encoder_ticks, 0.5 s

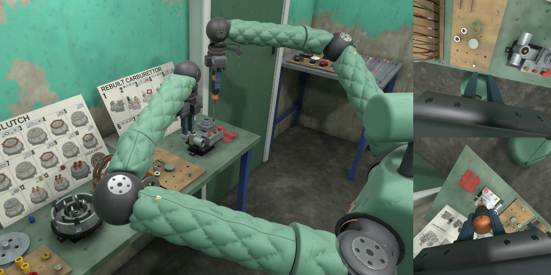R joints 125 38 -104 93 117 -97 1, 777 -178 1119, 0 0 -100, -79 61 0, 31. L joints 104 32 -82 101 -75 102 -109, 733 44 1027, 0 0 -100, 0 -100 0, 21. Torso joints 452. Base. Camera 49 835 1626, 52 -68 -52, -79 -61 2
3473,2485,869,3103,3380,942,2056,31,3231,2408,1118,3195,1189,3213,813,21,452,0,0,2048

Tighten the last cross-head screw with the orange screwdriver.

3408,2493,961,3100,3335,891,1335,0,3231,2408,1118,3195,1189,3213,813,21,452,0,0,2048
